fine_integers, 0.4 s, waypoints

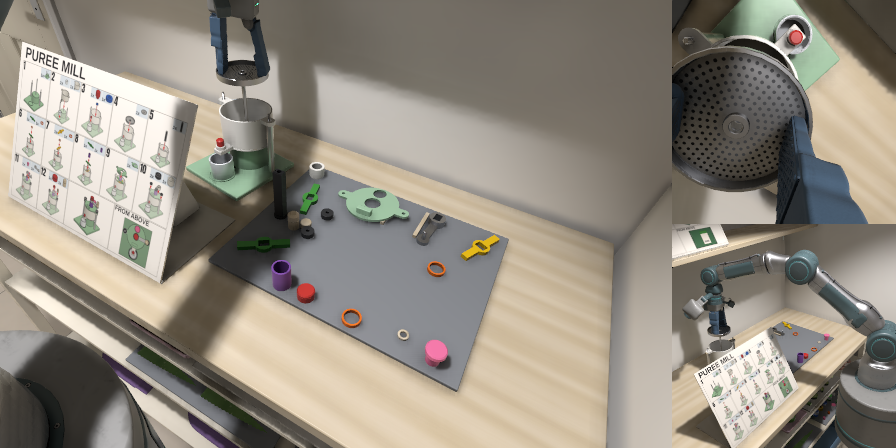R 671 278 228, -4 9 -100, -44 89 10, 67. Base. Camera 113 -322 546, 64 36 -68, 54 -84 6
67056,27804,22798,7005,-30418,-1516,6665,0,0,0

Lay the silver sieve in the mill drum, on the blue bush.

66950,27890,22159,7005,-30405,-1518,6938,55,-115,0
